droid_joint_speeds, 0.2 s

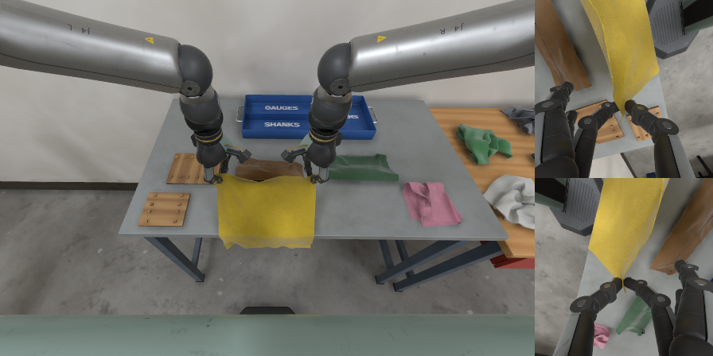R joints 114 25 -121 109 -64 15 145, 495 -123 164, -1 -1 -100, 90 43 -1, 0, tips 0 -10 146, 23 78 145, 0 7 148, -23 85 142. L joints 115 25 -124 109 -62 15 146, 497 128 162, -1 0 -100, -91 42 1, 0, tips 0 10 145, 23 -77 145, 0 -6 148, -23 -78 145. Torso joints 813. Base. Head 0 54. Camera 129 0 669, 58 0 -81, 0 -100 0

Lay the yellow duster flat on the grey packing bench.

[-0.11, -0.11, -0.05, -0.38, 0.03, 0.04, -0.24, 1.00, 0.000, 0.000, 0.000, 0.000, 0.000, 0.000, 0.000, 0.000, 0.000, 0.000, 0.000, 0.000, -0.10, -0.10, -0.04, -0.35, 0.01, 0.04, -0.21, 1.00, 0.000, 0.000, 0.000, 0.000, 0.000, 0.000, 0.000, 0.000, 0.000, 0.000, 0.000, 0.000, 0.000, 0.000, 0.000, 0.00, 0.00, 0.00]
